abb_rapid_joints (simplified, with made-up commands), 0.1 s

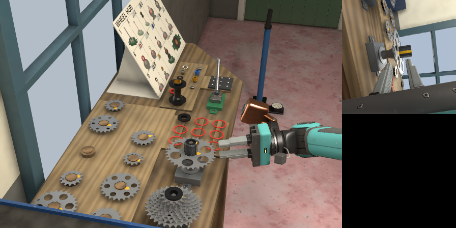R joints 58 -13 136 90 79 -35, 476 -251 81, 92 38 -11, 9 7 99, 28. Base. Camera 262 747 896, 28 -77 -57, -94 -34 0
MoveAbsJ [58.0,-12.8,136.3,90.0,78.7,-35.0], v10, fine, tool0;
g_MoveTo 28.1;
Set_base [0.0,0.0,0.0];

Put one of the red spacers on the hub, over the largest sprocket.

MoveAbsJ [56.0,-13.5,128.0,71.5,73.8,-26.0], v800, fine, tool0;
g_MoveTo 49.1;
Set_base [-0.1,-0.2,0.0];
